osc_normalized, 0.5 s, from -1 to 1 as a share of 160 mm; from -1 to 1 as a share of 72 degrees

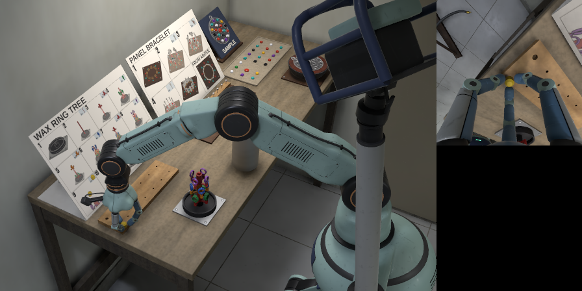R 571 203 31, 1 0 -100, 15 -99 1, 19, tips 0 -17 146, 16 9 146, -15 8 147. Base. Camera -63 1022 1186, 29 -70 -65, -92 -39 1

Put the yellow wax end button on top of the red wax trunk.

[0.000, 0.000, 0.000, 0.000, 0.000, 0.000, 1.00, 0.000, 0.036, -0.014, -0.047, -0.028, -0.020, 0.054, -0.030, -0.025, 0.000, 0.000, 0.000]
